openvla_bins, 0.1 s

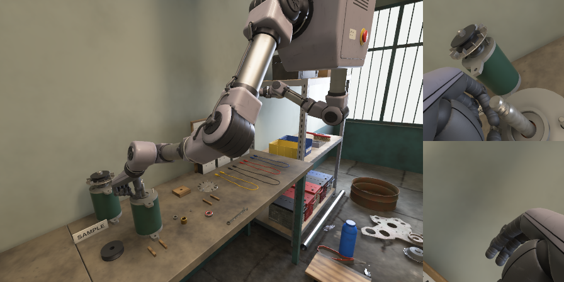R 188 -251 1248, -64 56 53, -62 -78 8, 36, tips 15 22 124, 23 73 126, 5 73 125, -11 40 66, -27 38 59. L -290 212 750, 6 96 28, 87 9 -48, 0, tips 15 -35 108, 21 -54 109, 5 -44 73, -11 -40 65, -27 -37 59. Base. Camera 556, -6 -96 -29

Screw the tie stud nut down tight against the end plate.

128 128 128 128 128 128 96 128 128 128 128 128 128 128 128 128 128 128 128 128 128 128 128 128 129 129 157 136 0 128 128 128 128 128 128 128 128 127 128 128 127 128 128 127 128 128 128
